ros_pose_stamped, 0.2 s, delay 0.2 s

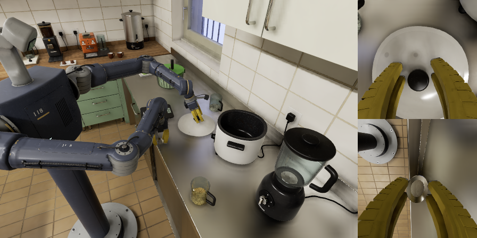R 437 263 34, 0 0 -100, 83 56 0, 35. L 614 513 58, 39 12 -91, 30 -95 0, 51. Camera 759 -474 802, -22 76 -61, 96 28 0
right_pose: {position: {x: 0.4374, y: 0.2626, z: 0.0344}, orientation: {x: 0.469, y: 0.883, z: 0.001, w: 0.001}}
right_gripper: {position: 0.0347}
left_pose: {position: {x: 0.6140, y: 0.5130, z: 0.0582}, orientation: {x: -0.967, y: -0.147, z: -0.204, w: 0.033}}
left_gripper: {position: 0.0505}

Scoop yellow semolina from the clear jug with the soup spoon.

right_pose: {position: {x: 0.4942, y: 0.2228, z: 0.0732}, orientation: {x: 0.567, y: 0.822, z: -0.021, w: -0.043}}
right_gripper: {position: 0.0300}
left_pose: {position: {x: 0.5947, y: 0.4994, z: 0.1042}, orientation: {x: -0.963, y: -0.163, z: -0.215, w: 0.020}}
left_gripper: {position: 0.0576}
